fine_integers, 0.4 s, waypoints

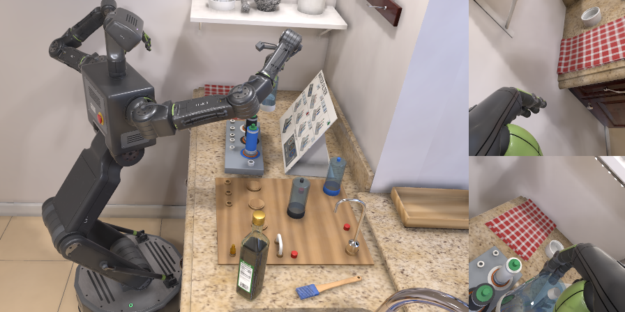R 550 -201 303, -1 0 -100, 34 94 -1, 51, tips 15 10 125, 24 75 126, 5 75 126, -10 42 56, -22 42 51. L 260 404 250, 0 -1 -100, -100 0 0, 96, tips 15 12 123, 21 -106 124, 4 -106 125, -13 -107 122, -28 -104 102. Base. Camera -466 -1403 1022, 48 67 -57, 83 -55 7
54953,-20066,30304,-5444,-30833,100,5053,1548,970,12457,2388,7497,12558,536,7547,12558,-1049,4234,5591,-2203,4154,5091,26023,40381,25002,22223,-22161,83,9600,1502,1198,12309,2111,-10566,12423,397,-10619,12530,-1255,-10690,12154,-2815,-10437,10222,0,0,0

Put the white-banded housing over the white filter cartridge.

55166,-9275,29618,-4582,-30973,87,3625,1834,4706,11642,2180,5593,12125,529,5570,11915,-1071,4256,5571,-2159,4154,5080,26018,40441,25005,22218,-22160,110,9600,1500,1195,12310,2112,-10563,12425,397,-10617,12531,-1257,-10692,12153,-2816,-10435,10223,15,-1,-1
